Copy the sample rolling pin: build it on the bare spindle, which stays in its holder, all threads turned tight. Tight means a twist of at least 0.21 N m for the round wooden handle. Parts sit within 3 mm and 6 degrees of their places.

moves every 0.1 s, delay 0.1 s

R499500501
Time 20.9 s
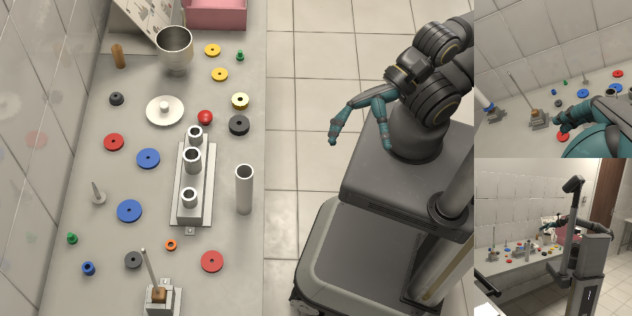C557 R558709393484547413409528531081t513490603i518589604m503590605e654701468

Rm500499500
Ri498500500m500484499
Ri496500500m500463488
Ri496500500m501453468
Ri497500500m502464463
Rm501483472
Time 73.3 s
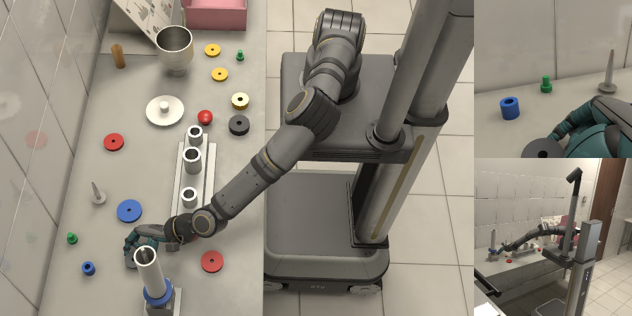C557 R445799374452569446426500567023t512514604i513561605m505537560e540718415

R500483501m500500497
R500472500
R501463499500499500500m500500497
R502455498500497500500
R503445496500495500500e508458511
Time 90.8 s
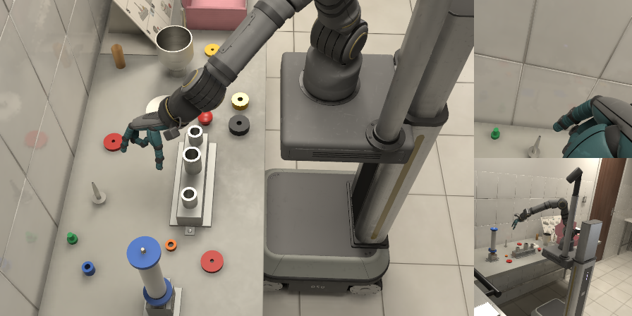C557 R454739408481590461414504550052t513496604i513583605m505536562e542665460

R480519566506506496500
R480519566506506495500e493500505
R480519566506506495500
R480519565506506496500
R480519565506506496500
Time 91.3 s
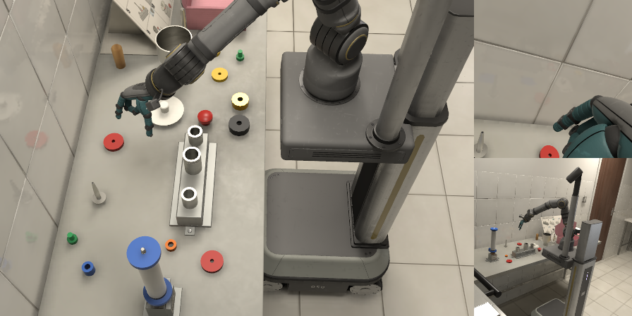C557 R446747434484594470418505558052t513496604i513583605m505536562e539665463

R479518565506506496500
R480518566506506496500
R480518565506506496500
R480519566506506496500
R480519566506506496500
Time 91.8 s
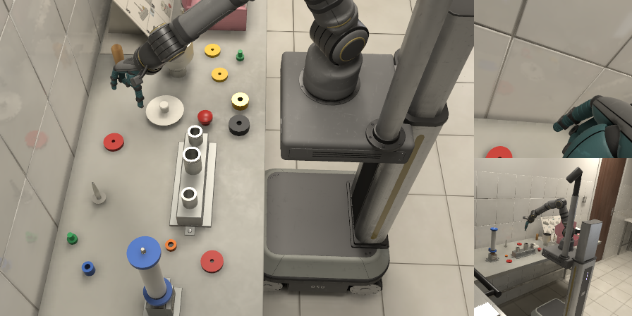C557 R438755461488597479424504565052t513496604i513583605m505536562e532668466

R479519566506506496500
R480519566506506496500
R480519565506506495500
R480519565506506495500e471519521
R480519565506506496500e471522523
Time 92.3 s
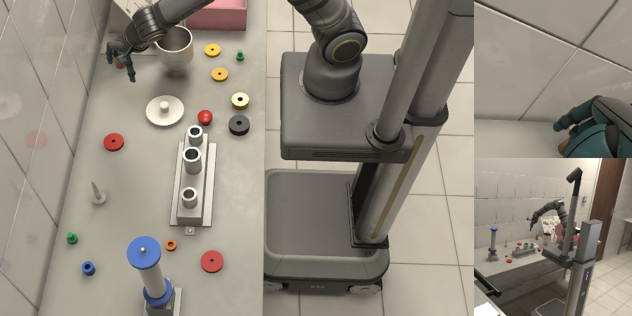C557 R430763487493599488429503571052t513496604i513583605m505536562e520674472

R480519565506506496500e472524528
R480519565506506496500
R480518564506506496500
R481518561506506497500
R485515552505505497500
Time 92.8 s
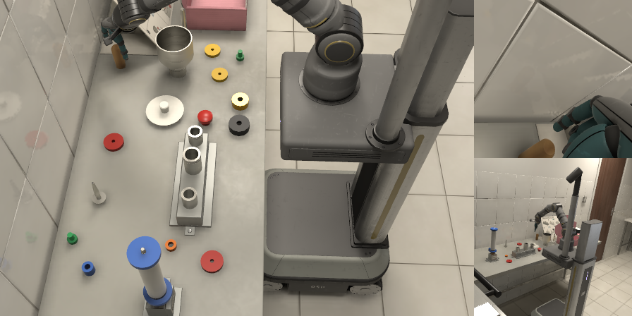C557 R422770513498600497436501577052t513496604i513583605m505536562e509685483

R489512540
R493506525502502499500e492514515
Re497507509
hold
hold
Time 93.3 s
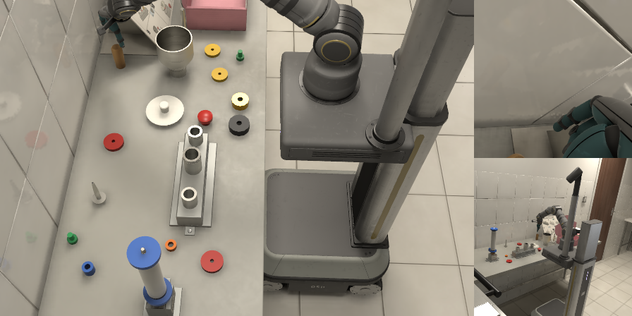C557 R419773524500600500438500579052t513496604i513583605m505536562e506691488

R500500500
hold
hold
hold
R500500499
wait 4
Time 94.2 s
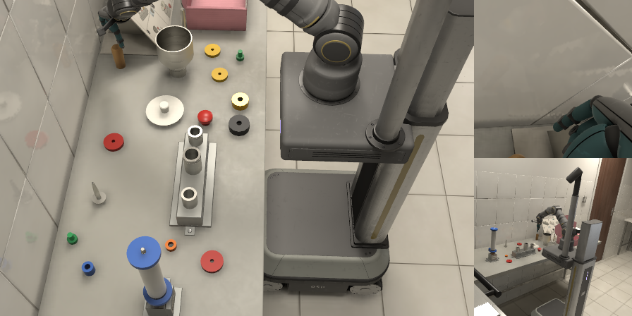C557 R419773523500600500438500579052t513496604i513583605m505536562e506691488

Rt500499500i501501500m500500504
Rt500497500i502503500m499505520
Rt500495499i504505499m498524537
Rt500495499i504504499m498544537
Ri503503499m498544523
Rm501529507
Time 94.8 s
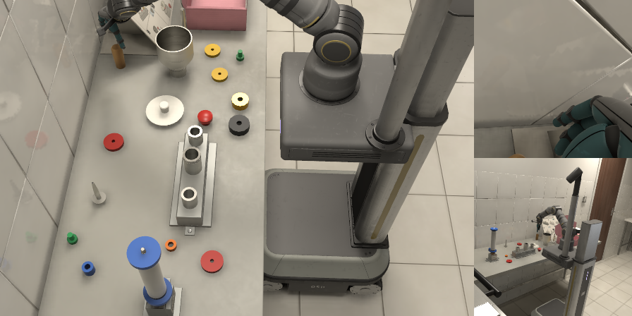C557 R419773523500600500438500579081t513490603i517589604m503578606e506691488

Rm501517500
hold
R501502500t500502501i500493502m500497500
R501512500t500508501i500487501m500488500
R500523500t500511501i500485501
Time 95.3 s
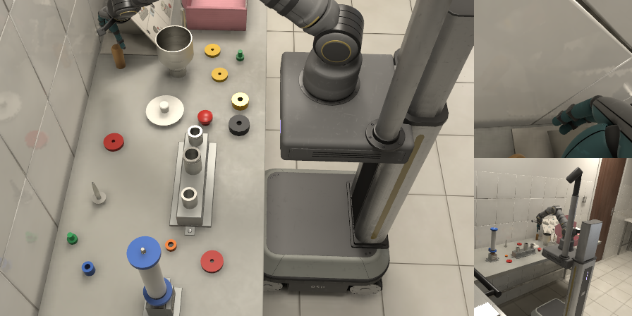C557 R419774523500600500438500579079t513491604i518583606m504583605e505691488

R500530501t500512501i500489500m500489500
R499531500i500496500m500495500
R500529500t500506499i500497500m500495500
R500526500t500503498
R500517501t500496500i500498500
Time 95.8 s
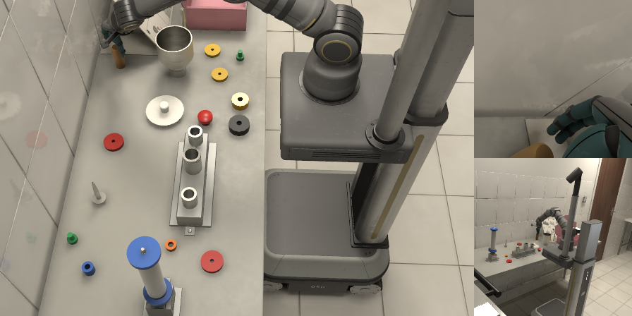C557 R419786523500600500438500579054t513505605i518572605m504572605e502697488

R500509501t500502500i500495500m500497500
Rt500501500i500501500m499500500
Rt500505500i500499500m500499500
Rt500508500i500497500m500498500
Rt500500499i500501500m500501500
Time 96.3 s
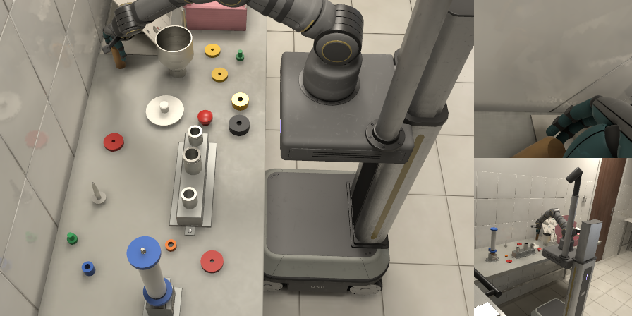C557 R419788523500600500438500579049t513508605i518569606m503570605e501699488

Rt500502500i500496500m500495500
Rt500503500i500495500m500495500
Ri500495500
Rt500504500i500495500m500495500
Rt500504500i500494500m500495500
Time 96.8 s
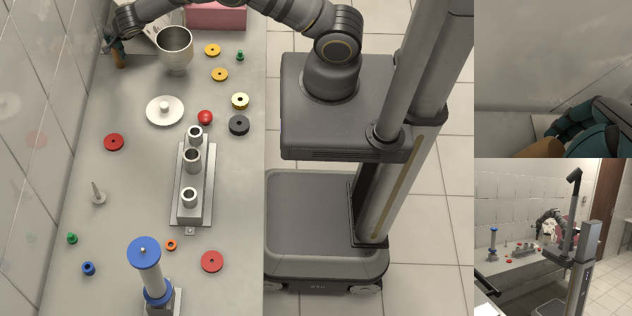C557 R419788523500600500438500579039t513512605i518563606m503564605e501699488

Rt500504500i500494500m500495500
Rt500504500i500494500m500495500
Rt500505500i500494500m500495500
Rt500505500i500494500m500494500
Rt500501500i500499500m500494500
